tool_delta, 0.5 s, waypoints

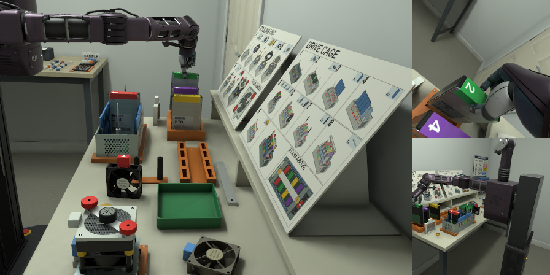R -67 269 1310, 7 100 1, -11 0 99, 11, tips 12 22 104, 13 54 105, 6 37 55, -8 33 50, -18 33 45. Base. Camera 458, 2 37 93, 100 -6 0

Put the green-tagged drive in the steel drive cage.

R499494383500500500489t505537482i507466481m500501498r500501498l500502498 B500500500
